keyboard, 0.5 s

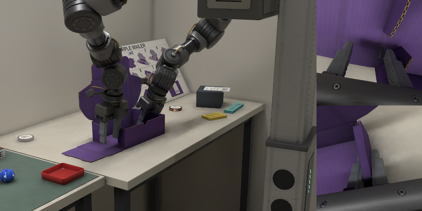R -60 514 1742, -39 87 29, 60 0 80, 9. L -159 496 1511, -11 99 9, 60 0 80, 52. Base. Camera 540, 0 25 97, 100 0 0

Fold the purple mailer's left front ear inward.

R> x5 L> d18 w8
